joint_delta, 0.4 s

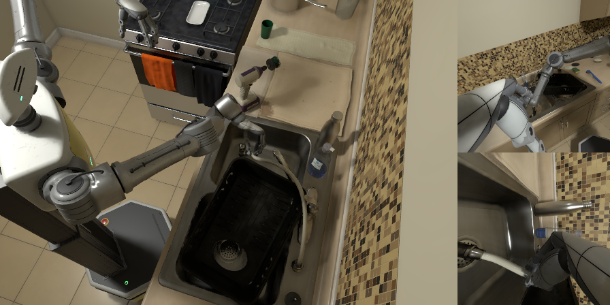R joints 85 10 -121 62 71 -90 88, 710 -137 226, -30 -65 -70, 91 -43 0, 10, tips 15 30 137, 25 55 136, 10 57 137, -11 49 128. L joints 60 100 -26 130 136 -63 9, 430 253 638, -24 -25 -94, -65 76 -3, 104, tips 9 10 133, 25 -112 135, 6 -113 135, -11 -113 131. Torso joints 892. Camera 293 -690 1449, 23 43 -87, 88 -47 0

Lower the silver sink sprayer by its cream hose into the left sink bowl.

R465491518465466501490491t507550478i494476489m495484492r500502501 L500501500499501500499500m500500500
